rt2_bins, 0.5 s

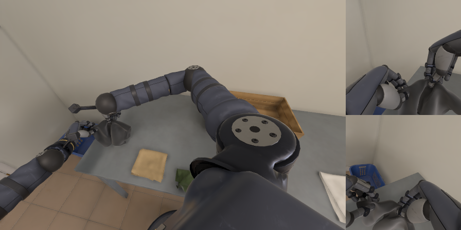R 600 -184 224, 14 15 -98, 86 -51 4, 0, tips 16 39 125, 21 54 126, 3 52 127, -13 47 121, -28 49 109. L 618 -113 203, 9 -68 -73, -93 21 -31, 0, tips 17 -43 122, 21 -59 126, 4 -58 125, -13 -53 122, -27 -54 109. Base. Head -50 48. Camera 101 -61 715, 43 -51 -74, -77 -64 0

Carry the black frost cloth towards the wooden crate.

0 128 127 128 139 119 165 255 128 128 128 128 128 128 128 128 128 128 128 128 128 128 128 128 130 133 135 127 121 255 128 128 128 128 128 128 128 128 128 128 128 128 128 128 128 128 128 128 128 128
